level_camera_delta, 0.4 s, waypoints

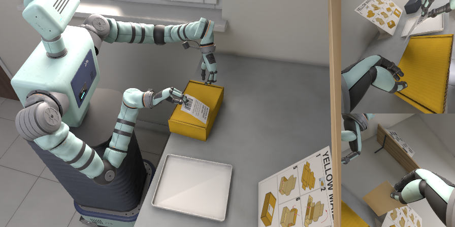R -20 773 716, 87 45 -20, 44 -89 -9, 0, tips 13 34 104, 17 43 104, 3 42 105. L 67 816 869, -25 97 1, -52 -14 84, 12, tips 12 -27 105, 18 -52 106, 3 -52 105. Base. Camera 952, -7 76 65, 100 9 0

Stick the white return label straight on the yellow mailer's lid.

R497512581498518491500t501510496i500494498m500496498 L500500500500500500501t500500500i500500500 B500500500
